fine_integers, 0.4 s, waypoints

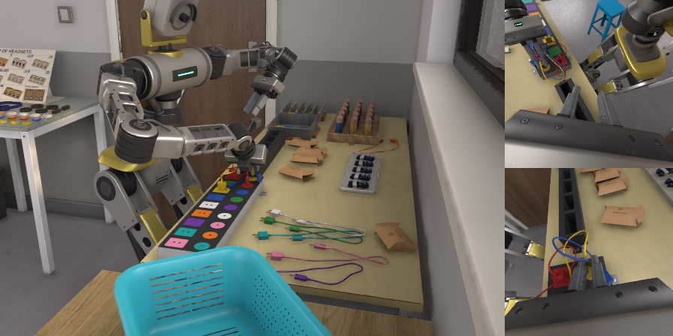R 334 19 821, -19 71 -68, 96 26 1, 11. L 233 179 950, -28 -60 -75, -91 42 0, 33. Base. Camera 1025 -1172 1320, -47 81 -34, 86 50 0
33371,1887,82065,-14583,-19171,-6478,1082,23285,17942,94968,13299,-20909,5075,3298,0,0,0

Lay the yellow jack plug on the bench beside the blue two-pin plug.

33369,1898,81364,-14630,-19218,-6443,0,23311,17976,94935,13447,-20788,5160,3298,0,1,0
